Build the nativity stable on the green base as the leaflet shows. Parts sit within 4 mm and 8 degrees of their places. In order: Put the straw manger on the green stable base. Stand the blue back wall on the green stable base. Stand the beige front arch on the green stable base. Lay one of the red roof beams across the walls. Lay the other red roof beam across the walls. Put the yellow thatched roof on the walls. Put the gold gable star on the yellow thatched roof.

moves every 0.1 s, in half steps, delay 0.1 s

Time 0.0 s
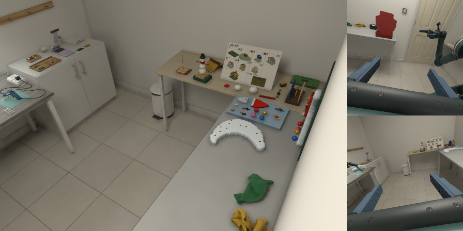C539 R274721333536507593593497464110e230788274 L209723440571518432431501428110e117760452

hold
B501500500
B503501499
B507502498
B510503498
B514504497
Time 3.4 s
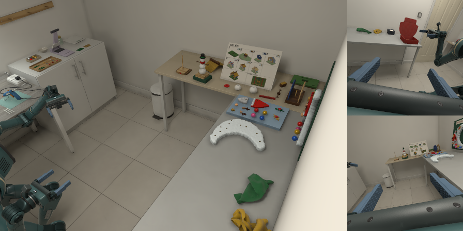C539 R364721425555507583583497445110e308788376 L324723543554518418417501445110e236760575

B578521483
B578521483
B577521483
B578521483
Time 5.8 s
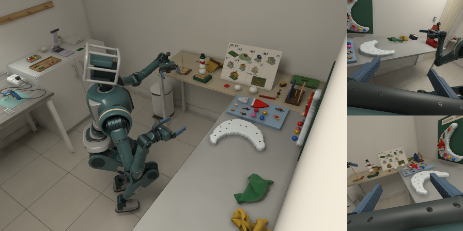C539 R494721505575507566566497425110e427788473 L486723630531518407405501469110e410760683

B543512491
B539510492
B536510492
B533509492
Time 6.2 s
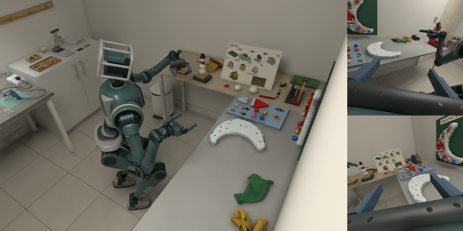C539 R508721511577507564564497423110e440788481 L504723636529518406404501471110e429760692

B530509493
B527507494
B523506495
B520506496
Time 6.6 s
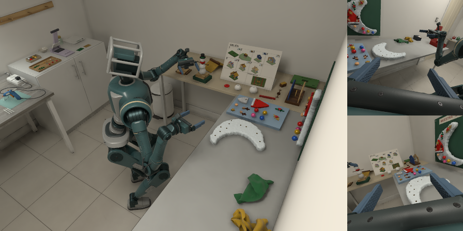C539 R519721515578507562562497422110e450788486 L517723640527518405404501473110e443760697

B517505497
B514504497
B510503498
B506502498
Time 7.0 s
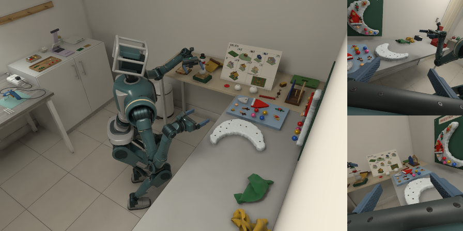C539 R525721518579507561562497421110e456788489 L524723643526518405403501474110e451760700

hold
hold
hold
hold
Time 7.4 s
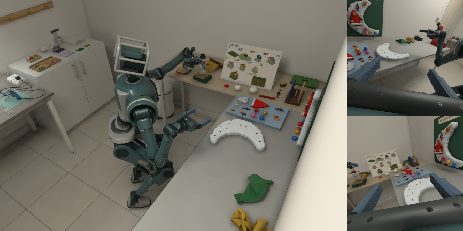C539 R526721518579507561561497421110e457788490 L526723643525518405403501474110e453760701

hold
R500498500 L500498500
R500488500e500488500 L500488500e500488500
R500472500e500472500 L500472500e500472500
R500458500e502458499 L500456500e500458500
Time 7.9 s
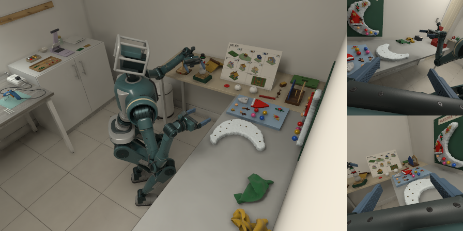C539 R526720518579507561561497421110e457787490 L526721643525518405403501474110e453759701

R500448500e506450491 L500448500e503452501
R500448500e506450491 L500448500e503452501
R500454500e503456498 L500454500e500456500
R500456500e501458502 L500458500e500458500
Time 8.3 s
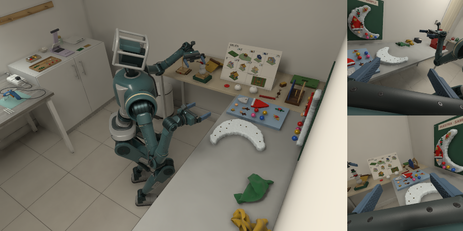C539 R526709518579507561561497421110e458778488 L526710643525518405403501474110e454749701

R500456500e500456500 L500458500e500456500
R500458500e498458501 L500458500e500458500
R500460500e497460502 L500460500e500458500
R500462500e496462505 L500462500e499460498
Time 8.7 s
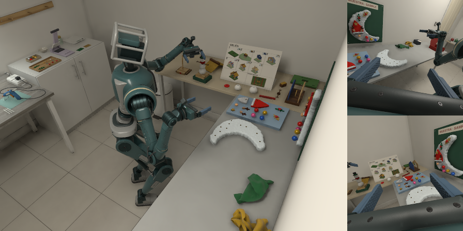C539 R526700518579507561561497421110e458769488 L526701643525518405403501474110e454740701

R500470500e490466511 L500470500e494464499
R500484500e490480511 L500484500e494478499
L500496500
hold
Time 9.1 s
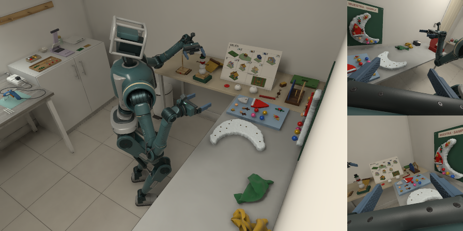C539 R526695518579507561561497421110e457762490 L526697643525518405403501474110e453733701

hold
hold
R498504482498502504460
R497508462496506509460
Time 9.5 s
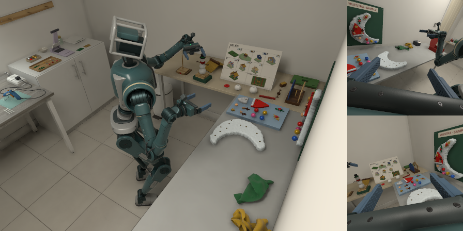C539 R526695518579507561561497421110e457762490 L526697643525518405403501474110e453733701

R493516433495512515460
R490520414494516520466
R489524400492518524500
R489526393490520525500
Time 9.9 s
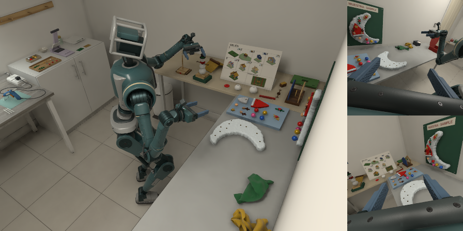C539 R524699503582518554554501416077e454759485 L526697643525518405403501474110e453733701

R489526389490520525500
R487526390491520527500
R487526390491522527500e469464455
R487526390491522527500e456456452
